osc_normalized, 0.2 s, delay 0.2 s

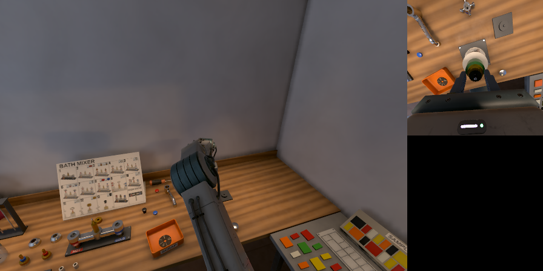R 694 13 210, 0 0 -100, -6 -100 0, 42. Base. Camera 14 135 838, 88 -15 -45, -16 -99 0

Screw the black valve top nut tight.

[0.000, -0.002, -0.001, -0.002, 0.007, 0.632, 0.23, 0.000, 0.000, 0.000]
